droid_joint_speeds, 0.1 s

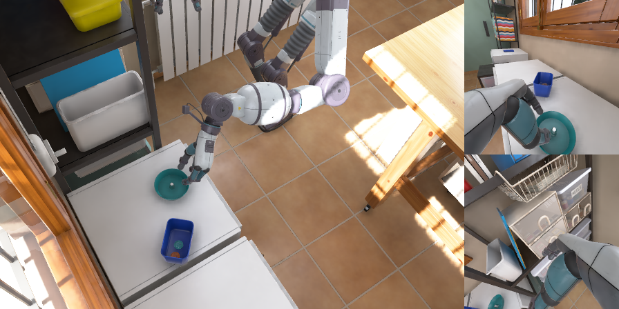R joints 143 27 -114 141 -136 80 14, 579 76 358, 44 68 -59, 68 -68 -29, 119, tips 21 -14 152, 30 130 154, 6 130 155. L joints 45 39 -10 98 5 -74 100, 807 505 87, 54 -15 -83, -27 -96 0, 21, tips 22 -29 154, 23 -87 154, 9 -55 93. Torso joints 425. Camera 1125 1144 1445, -31 -39 -86, -84 54 6

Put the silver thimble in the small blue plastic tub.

[0.00, -0.01, 0.00, 0.00, 0.00, 0.01, 0.01, 0.00, 0.000, 0.000, 0.000, 0.000, 0.000, 0.000, 0.000, 0.000, 0.000, 0.10, -0.10, -0.16, -0.29, -0.12, 0.20, 0.08, 0.82, 0.000, 0.000, 0.000, 0.000, 0.000, 0.000, 0.000, 0.000, 0.000, 0.001]
